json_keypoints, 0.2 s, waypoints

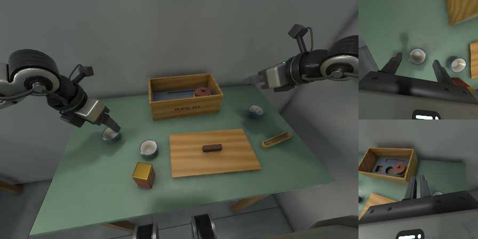R 473 -295 159, 71 29 -64, 37 -93 0, 10. L 422 174 82, 23 -13 -97, -50 -86 0, 80. Base. Head -9 49. Camera 117 -12 416, 65 -10 -75, -15 -99 0
{"right": {"points": [387.8, -329.4, 235.8, 467.4, -281.1, 158.6, 478.5, -308.7, 158.6]}, "left": {"points": [394.7, 189.7, 198.2, 396.7, 130.9, 82.4, 446.9, 217.1, 82.4]}, "base": [0.0, 0.0, 0.000], "head": [-0.149, 0.851]}

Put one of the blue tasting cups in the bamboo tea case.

{"right": {"points": [387.6, -329.1, 235.8, 467.2, -280.8, 158.6, 478.4, -308.5, 158.6]}, "left": {"points": [394.8, 189.6, 191.8, 397.0, 130.8, 75.9, 447.0, 217.1, 76.0]}, "base": [-0.2, 0.0, 0.000]}
